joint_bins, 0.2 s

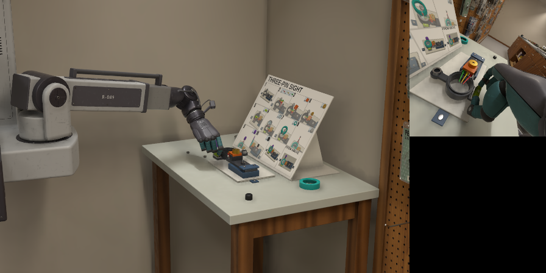R joints -25 80 84 -43 -85 119, 625 119 39, 24 -5 -97, 11 -99 7, 7, tips 17 27 104, 18 67 105, 7 32 71, -8 28 65, -17 31 56. Torso joints 704. Base. Camera -84 -1946 733, 30 91 -28, 95 -31 0

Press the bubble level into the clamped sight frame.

128 128 127 128 128 128 0 128 128 128 128 128 128 128 128 128 128 128 128 128 128 128 128 128 128 128
